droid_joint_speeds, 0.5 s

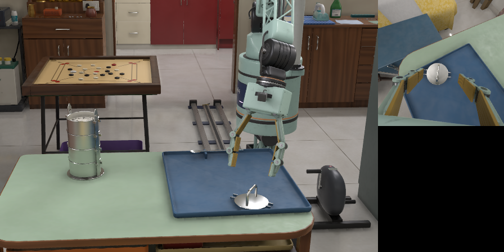R joints -70 53 87 -28 21 50, 426 920 119, 28 27 -92, 71 -70 1, 118. Torso joints 163. Base. Camera 997 2350 785, -24 -91 -34, -97 25 1

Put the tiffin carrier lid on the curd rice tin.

[-0.02, 0.01, -0.01, 0.00, 0.00, -0.01, 0.33, 0.000, 0.000, 0.000, 0.000]
